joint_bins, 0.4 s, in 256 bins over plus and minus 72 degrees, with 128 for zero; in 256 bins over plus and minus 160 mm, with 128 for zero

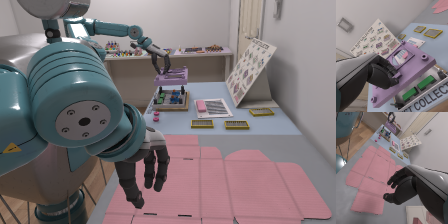R joints 94 86 -63 114 120 -76 -41, 432 -334 166, 0 0 -100, 34 94 0, 26, tips 15 26 124, 24 67 126, 6 67 125. L joints 76 134 -66 127 111 -40 -5, 337 513 158, 5 0 -100, -100 -3 -5, 7, tips 15 -36 124, 24 -58 125, 6 -59 125. Torso joints 169. Base. Camera 514 -613 418, -13 91 -39, 99 11 -6

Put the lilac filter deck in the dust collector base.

128 128 128 128 128 128 128 70 128 128 128 128 128 128 128 128 128 128 130 113 135 119 141 128 0 128 128 128 128 128 128 128 128 128 128 128 128 128
